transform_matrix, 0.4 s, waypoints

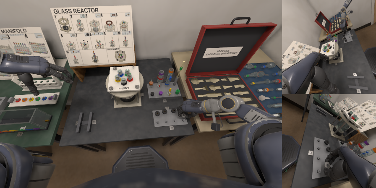R 312 -268 31, 0 0 -100, 50 87 0, 16, tips 15 31 124, 24 62 126, 6 61 125, -10 40 61, -21 40 55. L 368 295 294, 0 0 -100, -44 90 0, 96, tips 15 11 123, 24 -105 124, 6 -105 125, -10 -40 66, -22 -39 59. Base. Camera 101 -6 618, 54 -4 -84, -8 -100 0
right matrix: -0.866 0.500 0.003 0.312 0.500 0.866 0.001 -0.268 -0.002 0.003 -1.000 0.031; gripper: 0.016; thumb: 0.015 0.031 0.124; index: 0.024 0.062 0.126; middle: 0.006 0.061 0.125; ring: -0.010 0.040 0.061; little: -0.021 0.040 0.055
left matrix: -0.900 -0.437 0.001 0.368 -0.437 0.900 -0.002 0.295 0.000 -0.003 -1.000 0.294; gripper: 0.096; thumb: 0.015 0.011 0.123; index: 0.024 -0.105 0.124; middle: 0.006 -0.105 0.125; ring: -0.010 -0.040 0.066; little: -0.022 -0.039 0.059
base: 0.000 0.000 0.000

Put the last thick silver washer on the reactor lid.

right matrix: -0.866 0.500 0.002 0.375 0.500 0.866 0.001 -0.207 -0.001 0.002 -1.000 0.104; gripper: 0.001; thumb: 0.017 0.042 0.121; index: 0.023 0.057 0.124; middle: 0.006 0.056 0.123; ring: -0.010 0.040 0.058; little: -0.021 0.041 0.052
left matrix: -0.900 -0.437 0.001 0.369 -0.437 0.900 -0.003 0.295 0.001 -0.003 -1.000 0.294; index: 0.024 -0.105 0.125; ring: -0.010 -0.040 0.065; little: -0.021 -0.039 0.059
base: 0.000 0.000 -0.001
